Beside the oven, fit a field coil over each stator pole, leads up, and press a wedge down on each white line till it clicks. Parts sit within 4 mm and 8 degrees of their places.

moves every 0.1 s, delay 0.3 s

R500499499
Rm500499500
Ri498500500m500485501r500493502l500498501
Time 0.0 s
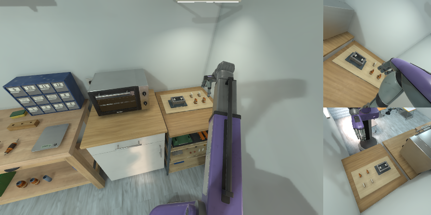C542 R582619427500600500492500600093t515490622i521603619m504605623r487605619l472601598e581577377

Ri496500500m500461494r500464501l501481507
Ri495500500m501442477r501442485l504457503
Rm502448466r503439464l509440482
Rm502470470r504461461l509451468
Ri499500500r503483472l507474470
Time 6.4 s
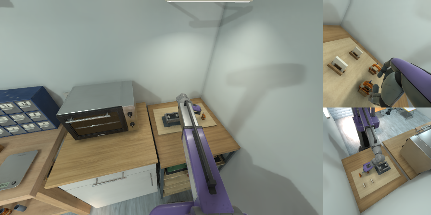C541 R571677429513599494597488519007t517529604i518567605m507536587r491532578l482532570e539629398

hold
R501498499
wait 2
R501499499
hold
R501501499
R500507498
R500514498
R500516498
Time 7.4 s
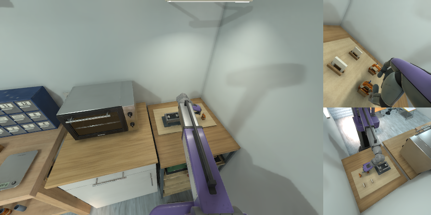C541 R571677429513599494597488519007t517529604i518567605m507536587r491532578l482532570e539629398

R501513498
R501508499
R500505499
R500502499
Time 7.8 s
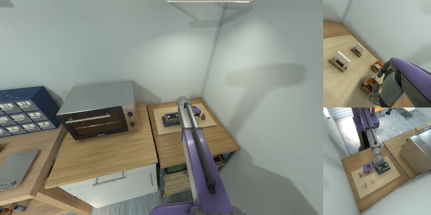C541 R571683429514599494597488519007t517529604i518567605m507536587r491532578l482532570e539634397

hold
hold
Rt500504500i500496499
Rt500505500i500495499
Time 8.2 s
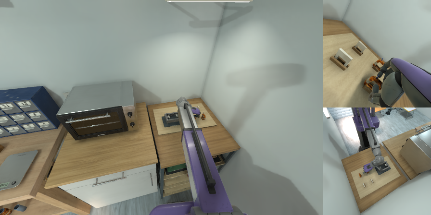C541 R571685429514599494597488519007t517529604i518567605m507536587r491532578l482532570e539636397

Ri501495499
Ri501495499
Ri501495499
Rt500501500i500495499
Rt500499499i500499499
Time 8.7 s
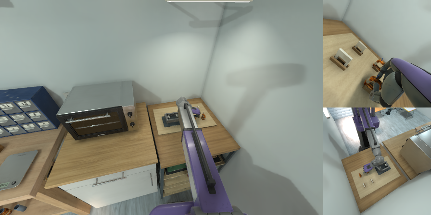C541 R571685429513599494597488519000t518534604i519562604m507536587r491532578l482532570e539636397

Rt500502498i500498499m500499498r500499498l501500499
Rt501504497i501497498m500498496r500499496l502499496
Rm500498496
R501493499t500504498i501495497m500498496r500499496l502499496
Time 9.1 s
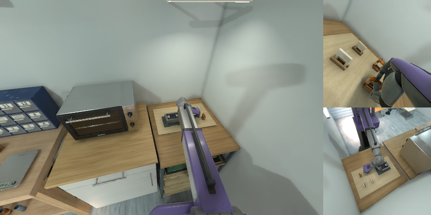C541 R571685429513599494597488519000t517533604i519559604m507536587r491532578l482532570e539636397

R501481499m500498496r500499496l502499496
R498468499m500498496r500499496l501499496
R494458499m500499496r500499496l501499496
R483460499499500500500m500499496r500499496l501500497
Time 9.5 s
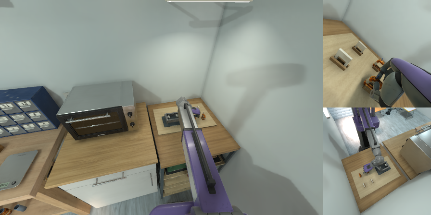C541 R571683428513599494597488519000t518536603i519558604m507534582r492530574l483531565e539633397

R468469499498500501500t500503498i501494497m500499496r500499496l501500497
R456482498498501502500m500499496r500499496
R450492498
R447498498498501502500m500500497r500500496l500501499
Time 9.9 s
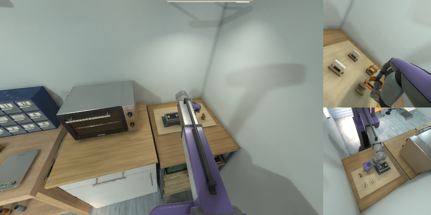C541 R566667428513599493597488520000t518536604i519558604m507532577r492529570l484530560e532619398

R447500498498501503500
R450502498498501503500
R456505497m500501498r500500497l500501499
R464508496
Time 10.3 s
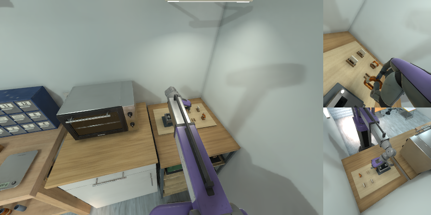C541 R544664428511599491598491518000t518536604i519558604m507531573r492528567l484530558e514617399

R473509495
R484506496
R493502498500501501500
hold
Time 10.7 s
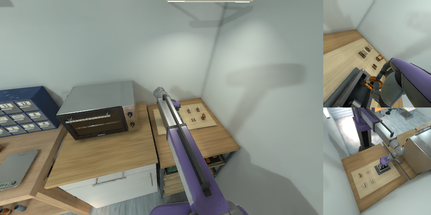C541 R526667427509599490598493518000t518536604i519558604m507532571r492529565l483531556e500620399

hold
hold
hold
hold
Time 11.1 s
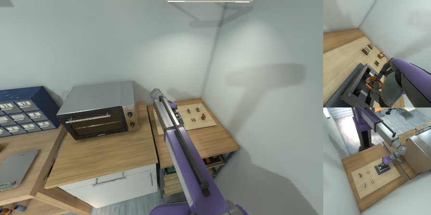C541 R522668426508599489598493517000t518536604i519558604m507532571r492529564l483531556e499620399

hold
R500509499499499501500
R500519499498499501500
R500522499498500500500
R499521499
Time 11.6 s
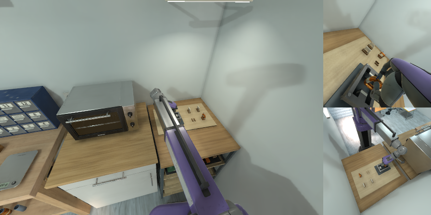C541 R522670426508599489598494518000t518536604i519558604m507532571r492529564l483531556e499621399

R499514499
R500507499
R499502498
R498500498
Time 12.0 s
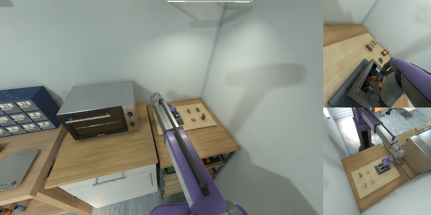C541 R522679426508599487598494518000t518536604i519558604m507532571r492529564l483531556e498629400

R497499498
R496499498
R496499498
R497499499
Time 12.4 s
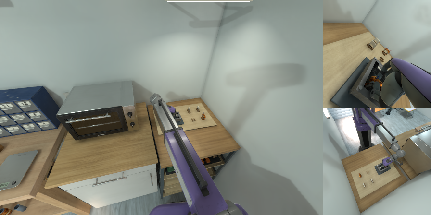C541 R521680426508599487598494518000t518536604i519558604m507532571r492529564l483531556e497630400

R499499499
hold
hold
R500499499501500499500
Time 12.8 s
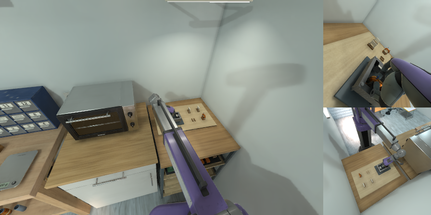C541 R519680426508599487598494518000t518536604i519558604m507532571r492529564l483531556e496630399

R498499499501500497500
R497498498
R496499498
R496499498500500499500
R495499498500500500500
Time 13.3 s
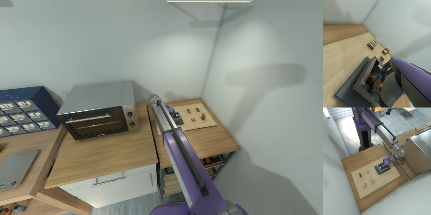C541 R518680425510599488598492518000t518536604i519558604m507532571r492529564l483531556e495630399

R495499498500500502500
R495499498500500503500
R497499498
R499499499499500501500
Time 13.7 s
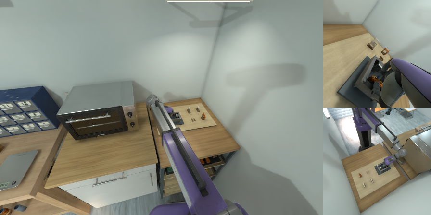C541 R516680425511599488598491518000t518536604i519558604m507532571r492529564l483531556e493631399

hold
R500499499500500501500
hold
R501499499500500500500
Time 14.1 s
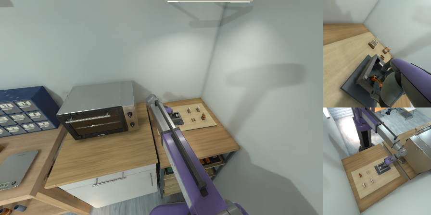C541 R515680425508599487598494518000t518536604i519558604m507532571r492529564l483531556e492630399

hold
hold
hold
hold
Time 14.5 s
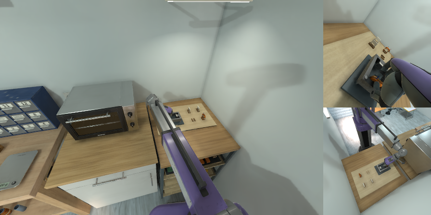C541 R515680425508599487598495518000t518536604i519558604m507532571r492529564l483531556e492630399

hold
Rt500502499i501496498m500500499
R501500500t500501500i500499500m500500499r500500499
R501499500t500499500i500501500m500500501r500500499
Rm500500501r499500500
R501498499t500498500i500501500r499500500
R501495499r501500500
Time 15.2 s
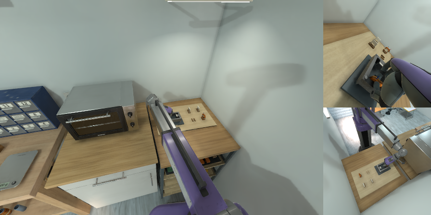C541 R515680425508599487598495518000t518536604i519559604m507532570r492529564l483531556e492630399

R501485499t500496501i499503500r501500500
R502475499t500494501i499507501m500501503r500500503l499500504
R511470500501500499500t500495501i499506501m500499507r499501507l499500506
R523472501t500498499m500502510r499501505l500500509
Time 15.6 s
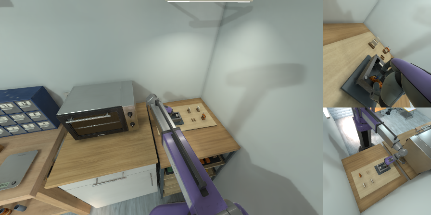C541 R515678425508599487598495518000t518534604i519561604m507532571r492529565l483531556e493627399

R539483503501499499500m500501506r499502508l500501510
R551495505m499503507r499502507
R556502505501500499500i500499500m499503506r500501503l500501506
R557503505502500499500m499502504r500501502l500501502
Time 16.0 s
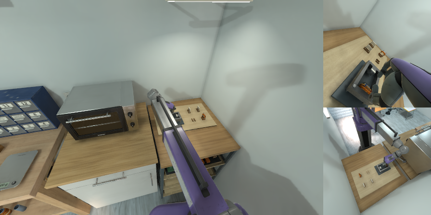C541 R521667425509599488598493518006t518529605i518567605m507533579r492529571l482531563e500619399

R557502505502499498500m500501503l500501502
R557502505
R556502505502500498500
R557502505m500501501
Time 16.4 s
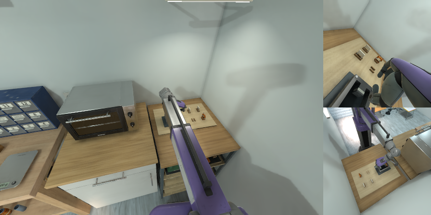C541 R545668428510599490598492518007t518529604i518566605m506536585r491531577l482532569e520620400

R556502504502499498500
R556503505
R553505505502499498500
R548508504
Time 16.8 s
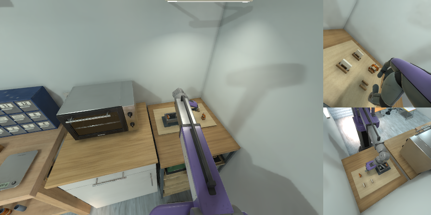C541 R569669431512599491598490519007t518529604i518566605m506536587r491532578l482533570e540622401

R533514502
R516517501
R506512500
hold
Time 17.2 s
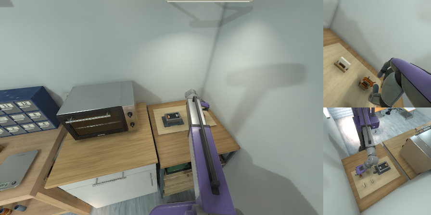C541 R591672433513599493597488520007t518529604i518566605m506536587r491532578l482533570e556626402

R500500499
hold
hold
hold
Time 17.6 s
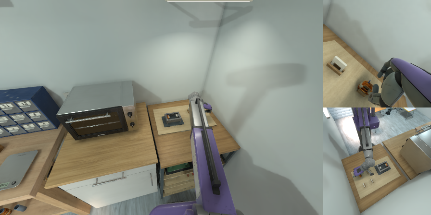C541 R593677433514599493597488520007t518529604i518566605m506536587r491532578l482533570e557629402

hold
R500507499
R499515499501500500500
R499516500
R500513500
R501509499
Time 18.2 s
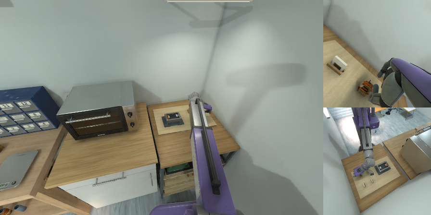C541 R593679433514599494597487520007t518529604i518566605m506536587r491532578l482533570e557632402

R501505499
hold
R500500499
hold
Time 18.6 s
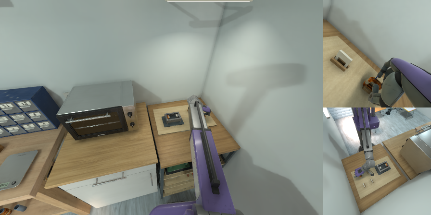C541 R593684433514599494597487520007t518529604i518566605m506536587r491532578l482533570e557636402

hold
Rt500502500i500498499
Rt500505500i501495499
Ri501495499
Ri501495499
Ri501495499
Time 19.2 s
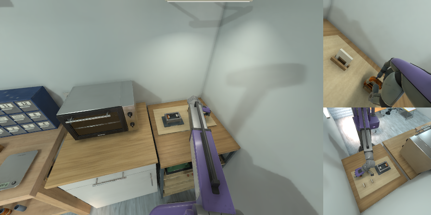C541 R593685433514599494597487520006t518530604i518565605m506536587r491532578l482533570e557636402

Rt500501500i501495499
Ri499500500
Rt500500499i500499499m500499499r500499499
Rt500503498i500497498m500498496r500499496l501499497
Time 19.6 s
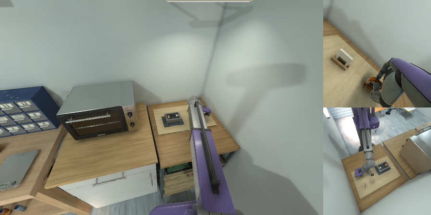C541 R593685433514599494597487520000t518534604i519559604m506536587r491532578l482533570e557636402

Rl502499496
R500497499t500505498i501495497m500498496r500499496
R500486499i501495497m500498496r500499496l502500496
R500473499m500498496r500499496l501499496
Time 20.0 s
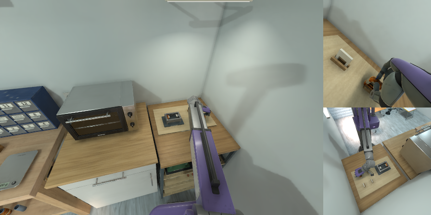C541 R593685433514599494597487520000t518535604i519559604m506535584r491531576l482532567e557636402

R496461499i501495498m500499496r500499496l501499496
R488456498m500499496r500499496l500499496
R472464497499501501500m500499496r500499496l501500496
R457477496m500499496r500499496
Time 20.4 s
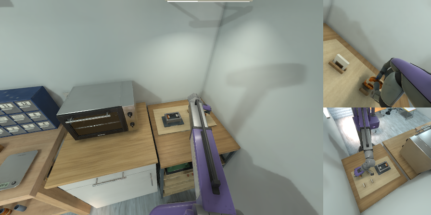C541 R592675433514599494597487520000t518536604i519558603m506533579r492530572l483531562e556627402

R448489496498501501500m500499496r500499496l500500498
R445496495m500499496r500500496l500500498
R445500495499500502500
R444500495499500502500m500500497r500500497
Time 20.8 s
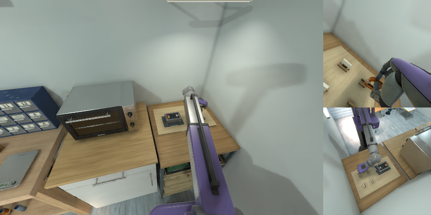C541 R575664432513599493598489519000t518536604i519558604m507532575r492528568l484531558e542618401

R445500496498501502500
R445501496498501502500
R450503495
R456506494499500502500
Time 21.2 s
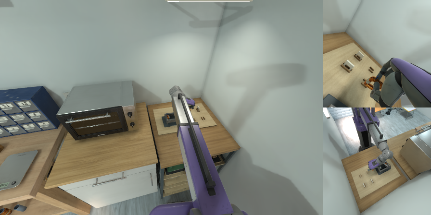C541 R551664430511599491598491518000t518536604i519558604m507532571r492528565l483531556e522617401

R466508494
R477509496
R488505497
hold
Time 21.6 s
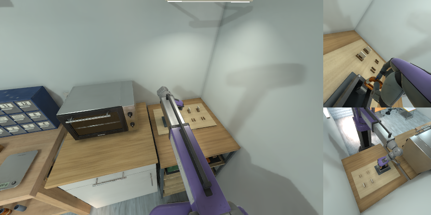C541 R532666428510599490598492518000t518536604i519558604m507532571r492528565l483531556e507619400

R500499499
hold
hold
hold
hold
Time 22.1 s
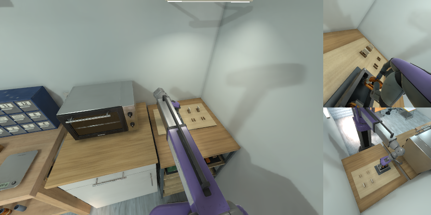C541 R528668428509599489598493518000t518536604i519558604m507532571r492528565l483531556e504620400

hold
R502507499502502501500
R503517499504504502500
R503522499
R502521500
R502515500
R503509499
